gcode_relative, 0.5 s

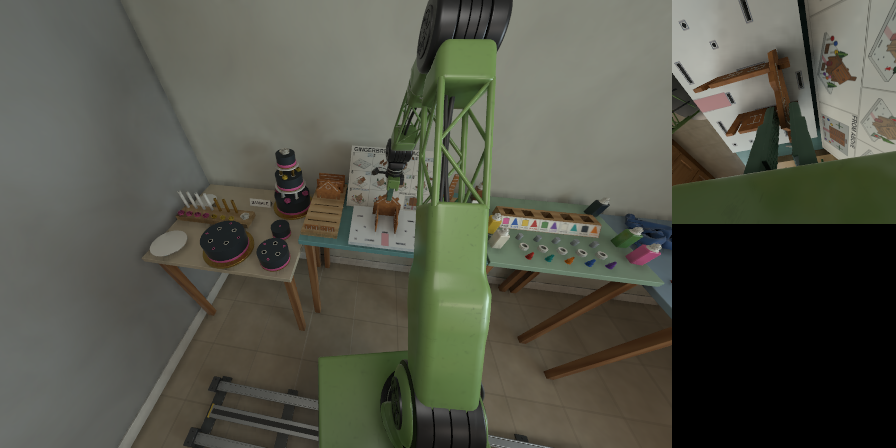R 812 -108 972, 0 0 -100, 97 -22 0, 15. Base. Camera 21 189 1633, 70 -5 -71, -7 -100 0

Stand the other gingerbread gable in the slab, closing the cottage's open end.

G91 G1 X0.0 Y0.0 Z20.0
